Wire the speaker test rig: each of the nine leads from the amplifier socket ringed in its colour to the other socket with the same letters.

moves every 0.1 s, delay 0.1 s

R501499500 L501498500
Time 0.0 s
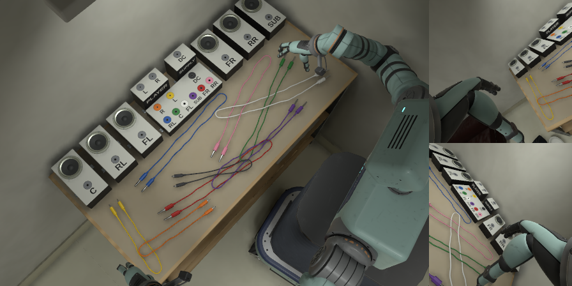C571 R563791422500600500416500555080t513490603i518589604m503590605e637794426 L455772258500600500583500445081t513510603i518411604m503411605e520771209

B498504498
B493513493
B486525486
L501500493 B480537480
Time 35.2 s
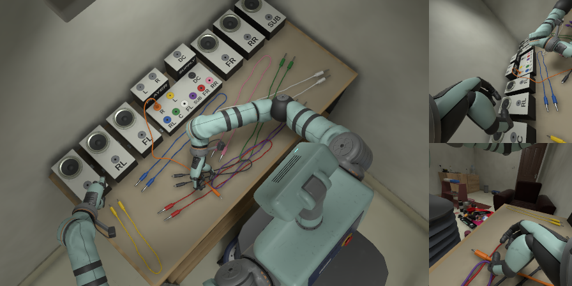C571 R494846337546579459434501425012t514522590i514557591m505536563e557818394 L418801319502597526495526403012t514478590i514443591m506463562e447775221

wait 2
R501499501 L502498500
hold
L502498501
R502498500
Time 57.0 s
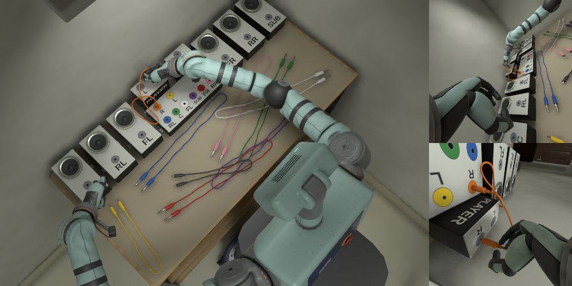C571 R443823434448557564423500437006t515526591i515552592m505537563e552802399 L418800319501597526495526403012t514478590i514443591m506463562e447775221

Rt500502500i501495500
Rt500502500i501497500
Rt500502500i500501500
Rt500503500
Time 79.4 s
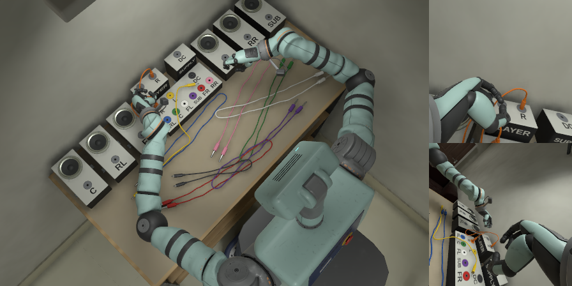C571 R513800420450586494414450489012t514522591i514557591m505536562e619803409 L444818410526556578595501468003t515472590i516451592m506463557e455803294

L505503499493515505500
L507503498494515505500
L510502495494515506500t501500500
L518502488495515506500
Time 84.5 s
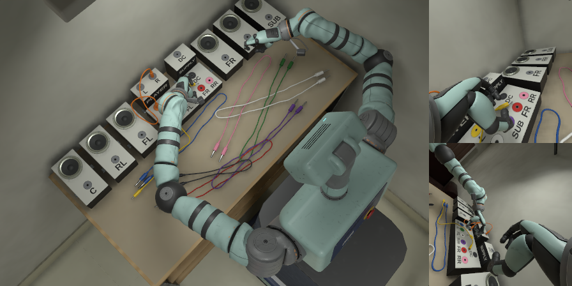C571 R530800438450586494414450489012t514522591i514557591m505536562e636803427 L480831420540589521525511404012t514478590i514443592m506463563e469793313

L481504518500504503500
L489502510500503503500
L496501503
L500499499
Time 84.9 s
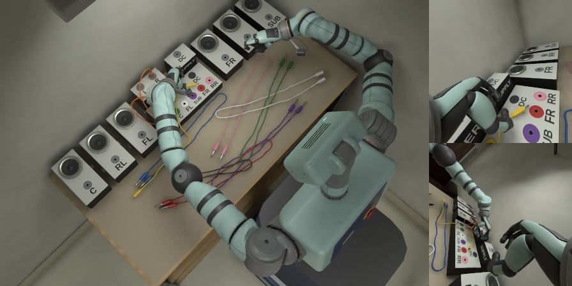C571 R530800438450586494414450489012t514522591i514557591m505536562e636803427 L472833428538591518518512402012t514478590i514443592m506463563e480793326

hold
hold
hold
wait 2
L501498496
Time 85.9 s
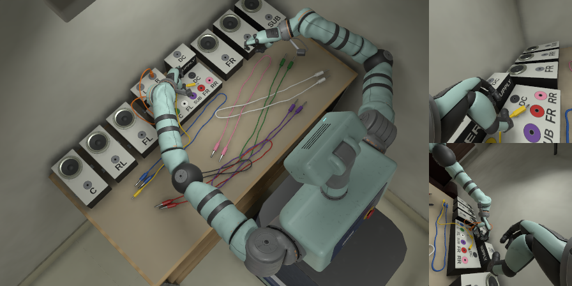C571 R530800438450586494414450489012t514522591i514557591m505536562e636803427 L472833428538591519519512403012t514478590i514443592m506463563e480793326

L509509500500498501500
L512515502500498503500
L513519502500497503500
L510520501
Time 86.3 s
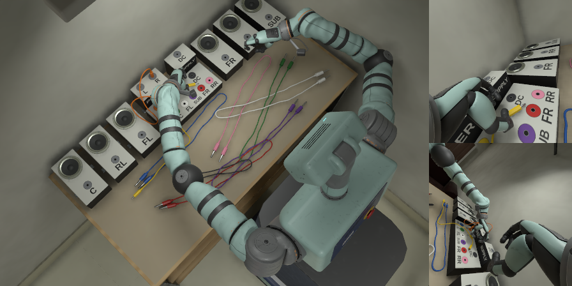C571 R530800438450586494414450489012t514522591i514557591m505536562e636803427 L475837429535592519520512403012t514478590i514443592m506463563e481795326

L506517500500499501500
L503512498
L501506497
hold
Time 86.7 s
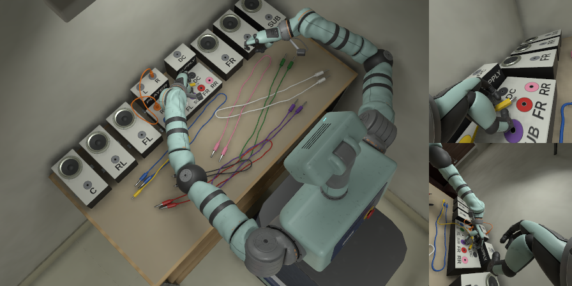C571 R530800438450586494414450489012t514522591i514557591m505536562e636803427 L478846430533592519523512403012t514478590i514443592m506463563e483799327

hold
hold
L501500498
L500501498
hold
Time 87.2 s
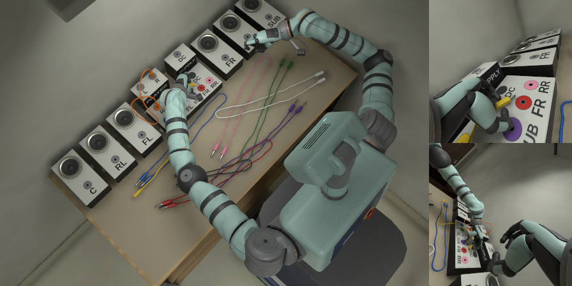C571 R530800438450586494414450489012t514522591i514557591m505536562e636803427 L478847430533592520522512403012t515478590i514443592m506463563e484800327

Lt499501501
L501500498
hold
Lt499499501i500503500
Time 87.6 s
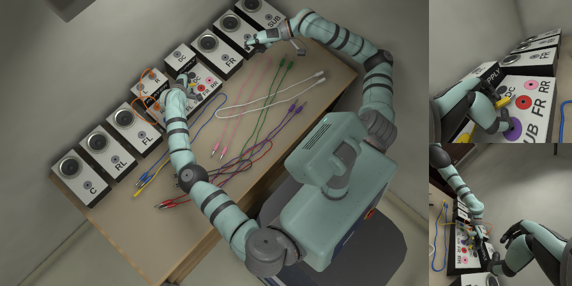C571 R530800438450586494414450489012t514522591i514557591m505536562e636803427 L478847430533592519523512403012t515478590i514443592m506463563e484800328

L500499498t500496501i501505500
hold
L501499498500500500500i501505500
Lt499498500i500505500
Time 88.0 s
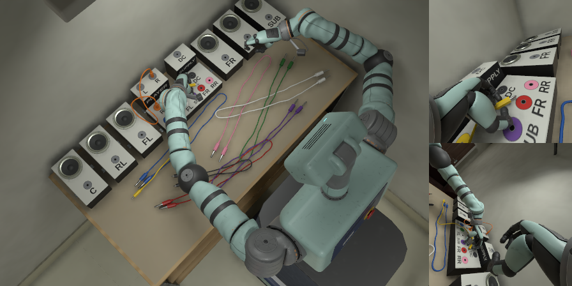C571 R530800438450586494414450489012t514522591i514557591m505536562e636803427 L478847430533592519523512403007t515475590i515447592m506463563e484800328

Lt499498500i500505500
Li500505500
Lt500501501i500501500
Lt501494497i502507495m500500499
Lt501486492i503514489m500500497
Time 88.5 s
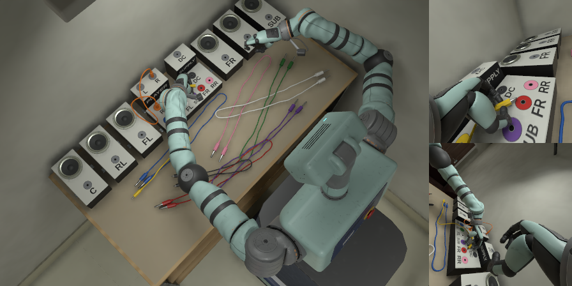C571 R530800438450586494414450489012t514522591i514557591m505536562e636803427 L478847430533592519522512403003t515473590i515452592m506463563e484800328

Lt502480487i504519485
Lt502482490i503516489m500500497
Lt501485493i502514492m500500497
Lt501490496i502511495
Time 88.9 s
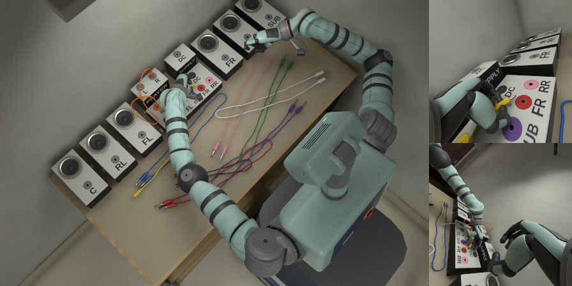C571 R530800438450586494414450489012t514522591i514557591m505536562e636803427 L478847430533592519522512403001t515471589i516453590m506463560e484800328

Lt501492496i502509495m500500497
L500497498
L500495498m500500497
L501490498
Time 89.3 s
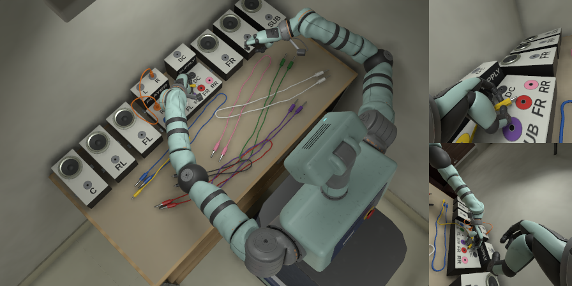C571 R530800438450586494414450489012t514522591i514557591m505536562e636803427 L478847430533592519522512403002t515472590i519453591m506463556e484799328

L501484497
L502480496499501503500t502490495m500499498
L502479494498501505500i497509495
L503480492497502509500t503490495e490483496
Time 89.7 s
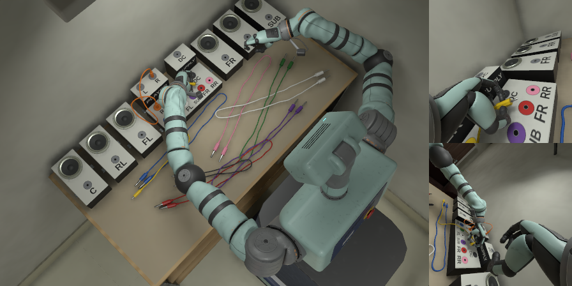C571 R530800438450586494414450489012t514522591i514557591m505536562e636803427 L478841429532593518522512403001t514472590i521454591m506463554e482797327

L504483489497503512500t503487493i498511493e489481495
L505485488497504514500t503485492i502513492
L505485487496505516500t502483490i503515490
L505487486496504517500t502481488i503517488
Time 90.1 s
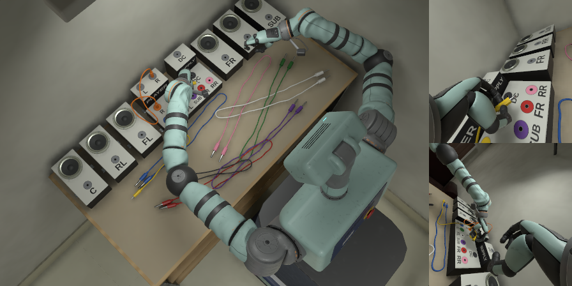C571 R530800438450586494414450489012t514522591i514557591m505536562e636803427 L479834426516598513516511402002t516472590i516454591m506462553e476789323

L505487487497504517500t503480487i505518486
L505489487497505516500
L505492486497505516500
L505494486498505517500
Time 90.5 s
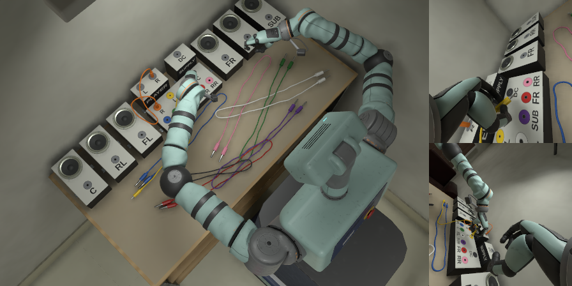C571 R530800438450586494414450489012t514522591i514557591m505536562e636803427 L480830420491599508507509401001t517471590i516453591m506462553e473781321

L505495487499505517500
L505496487499505517500
L504497486499505517500
L505496487499505517500
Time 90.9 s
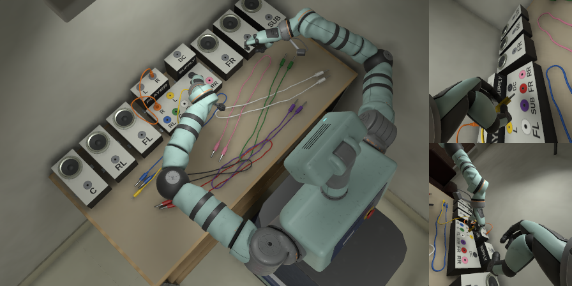C571 R530800438450586494414450489012t514522591i514557591m505536562e636803427 L481828415466594508497507400001t517471590i516453592m506462553e472777319

L505496487500505517500
L504498486500505517500
L504498486500505517500t501482489i504517488
L504498486501505517500t502480487i505519486e500497500
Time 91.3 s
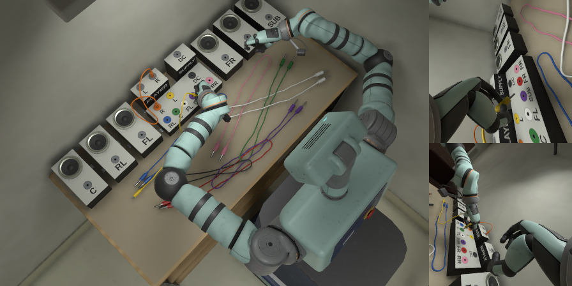C571 R530800438450586494414450489012t514522591i514557591m505536562e636803427 L482827410443581511487505401001t517471590i516453592m506462553e470775317

L504498486502505517500t501482489i504517488
L501498489502505516500t502480487i505519486
L496499494502504514500t501482489i504517488
L488501501502504512500t501486492i503513491m500500499
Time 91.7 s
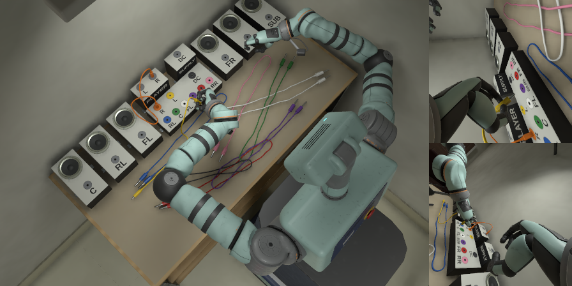C571 R530800438450586494414450489012t514522591i514557591m505536562e636803427 L483826405425564518479503402001t516471590i515453592m506462553e470775316

L481503508501503511500t500491495i502510495
L475505513501503509500i502509495
L472505517502503508500t500490494i502510494e503504504
L470505518502503508500t500487493i502513492e505504507
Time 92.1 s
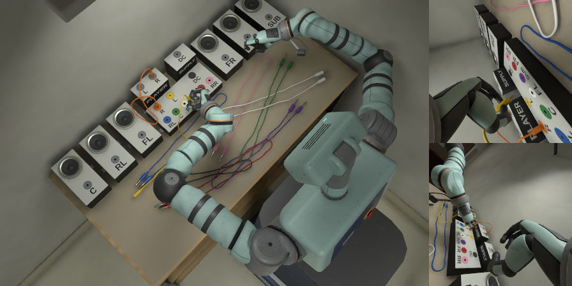C571 R530800438450586494414450489012t514522591i514557591m505536562e636803427 L475828409417550523473501404002t516472590i516453592m506462552e470777316

L471505518502503508500t501485491i502515490e505507507
L473506516502503507500t501483489i502517488m500500501e505510506
L477507514502502505500t502481487i503518486e506512507
L484509509502501504500t502480486i504519485e506512507
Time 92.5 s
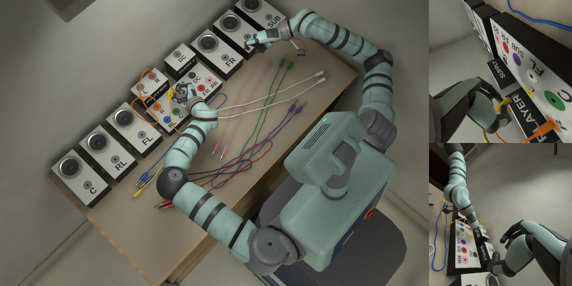C571 R530800438450586494414450489012t514522591i514557591m505536562e636803427 L462830417413539528469500405002t516472590i516454592m506462552e472780319

L492511504501501502500
L497508501t502482489i504517487
L499505500t501486492i503514491m500500499
Lt501491495i502510494
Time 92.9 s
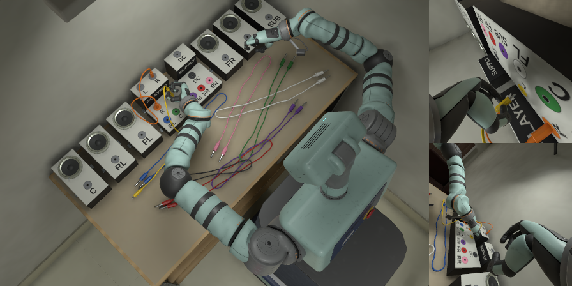C571 R530800438450586494414450489012t514522591i514557591m505536562e636803427 L457835420412536530468500405001t516471590i516453592m506462553e473784321

Lt500491495i502509494
hold
L500499498
hold
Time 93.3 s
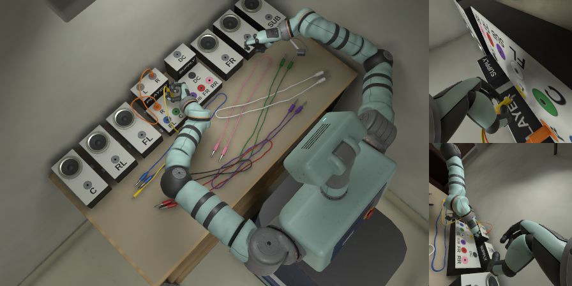C571 R530800438450586494414450489012t514522591i514557591m505536562e636803427 L457836420412536530468500405002t516472590i516453592m506462552e474785321

hold
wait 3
L500498500
hold
hold
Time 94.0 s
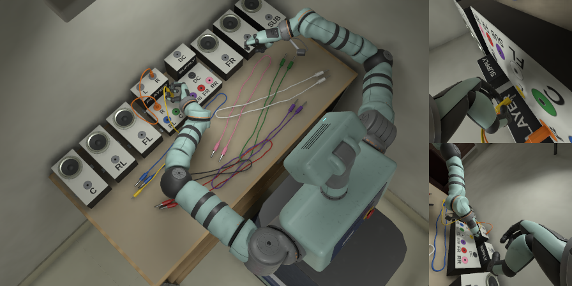C571 R530800438450586494414450489012t514522591i514557591m505536562e636803427 L457836421412536530468500405002t516472590i516453592m506462552e474785321

L500500499500500501500
L499501500
L499502501501500502500
L499502501
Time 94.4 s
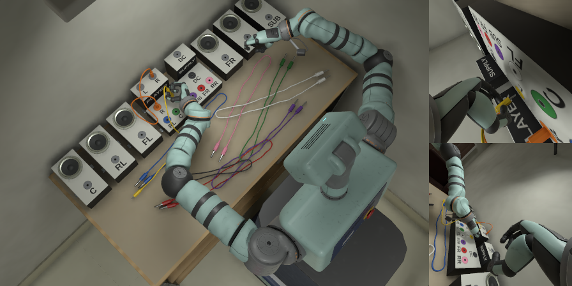C571 R530800438450586494414450489012t514522591i514557591m505536562e636803427 L456837421411535530468499405002t516472590i516453592m506462552e474785322

L499503500501500501500
L500504500
L500503499500500501500
L500502498
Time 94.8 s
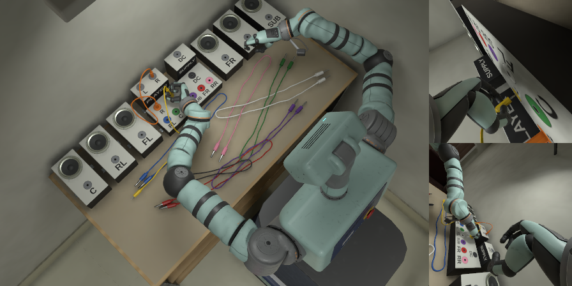C571 R530800438450586494414450489012t514522591i514557591m505536562e636803427 L456839422411533530468500405002t516472590i516453592m506462552e475788322

Lt501488494i502511493m500500501
Lt502486492i503513491
Lt502484491i503515490
Lt501486492i502513491
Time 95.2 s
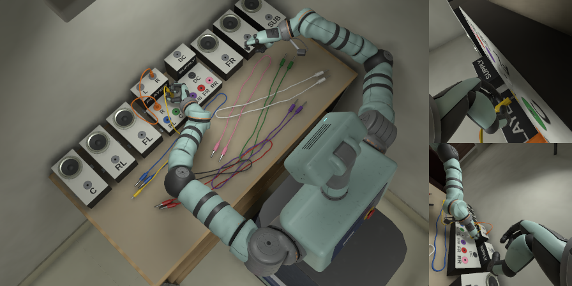C571 R530800438450586494414450489012t514522591i514557591m505536562e636803427 L456840422410533530468499405002t515472590i516453592m506462553e475789322

Lt502484491i503515490
Lt503482489i504517488
Lt502486492i503513491m500500499
Lt501490495i501509494
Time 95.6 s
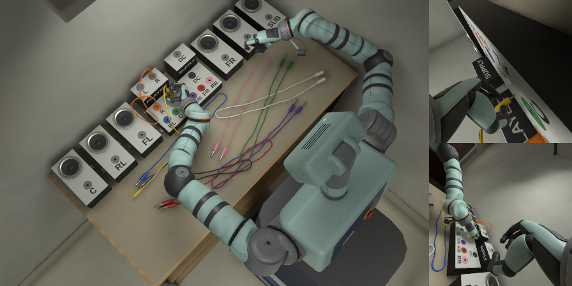C571 R530800438450586494414450489012t514522591i514557591m505536562e636803427 L456840422410533530468499405002t515472590i516453592m506462553e475788322

Lt501489494i502511493
Lt501490495i502510494
L503500498t501491495i502509495
L504502497
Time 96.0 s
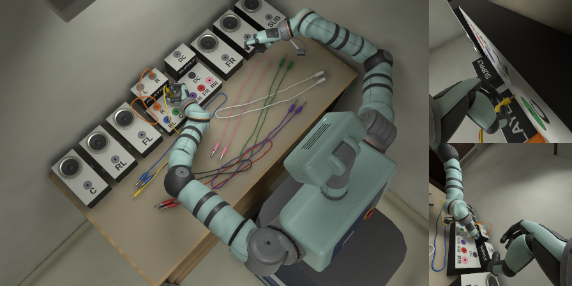C571 R530800438450586494414450489012t514522591i514557591m505536562e636803427 L456840422410533530468499405002t515472590i517453592m506462552e475788322

L504504497t502489494i501511493
L502505497t503487493i501513491m500500501
Lt504485491i502515489
Lt504483490i504516489
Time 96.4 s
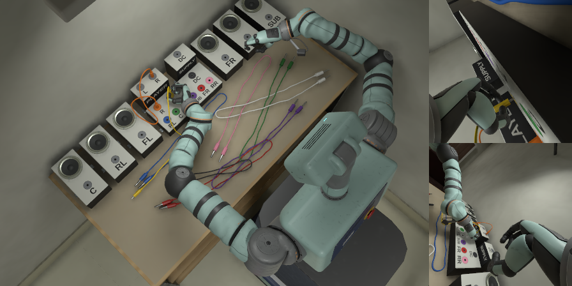C571 R530800438450586494414450489012t514522591i514557591m505536562e636803427 L457841421410532530468500405002t514472590i515453592m506462552e476790322

Lt504481488i504518487
Lt504479487i505519486
hold
Li505519485
hold
